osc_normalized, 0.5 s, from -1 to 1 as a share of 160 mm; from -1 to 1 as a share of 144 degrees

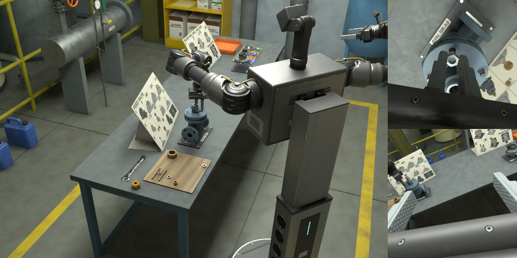R 333 -521 1393, 82 49 -29, 50 -87 -4, 110. L 586 164 1006, 0 1 -100, 38 93 1, 16. Base. Camera -1101 979 2118, 76 -35 -55, -42 -91 0

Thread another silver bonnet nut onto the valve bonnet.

[0.000, 0.000, 0.000, 0.000, 0.000, 0.000, -1.00, 0.003, 0.000, -0.131, 0.000, 0.000, 0.000, 1.00, 0.000, 0.000, 0.000]
